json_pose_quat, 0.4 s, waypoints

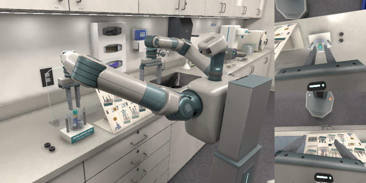R 435 79 235, 0 0 -100, 0 100 0, 128. L 524 545 177, 0 0 -100, -19 98 0, 34. Base. Camera -455 901 615, 73 -59 -34, -63 -78 0
{"right": {"position": [0.435, 0.079, 0.235], "rotation": [0.001, 0.000, -1.000, 0.001], "gripper": 0.128}, "left": {"position": [0.524, 0.545, 0.177], "rotation": [0.000, 0.094, -0.996, -0.002], "gripper": 0.034}, "base": [0.000, 0.000, 0.000]}

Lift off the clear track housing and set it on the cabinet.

{"right": {"rotation": [0.001, 0.000, -1.000, 0.000]}, "left": {"position": [0.524, 0.546, 0.152], "rotation": [0.001, 0.098, -0.995, 0.004]}}
